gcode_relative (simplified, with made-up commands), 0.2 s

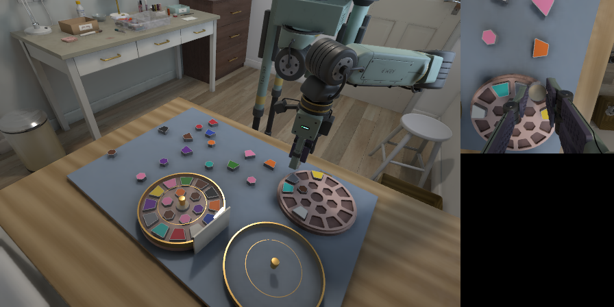R 579 136 857, -1 -1 -100, -100 2 1, 27. Base. Camera 1068 176 1257, -68 -32 -66, -47 88 7

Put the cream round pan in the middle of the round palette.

G91 G1 X25.8 Y40.0 Z-3.0 A0.0 B0.2 C-0.7 S21.2
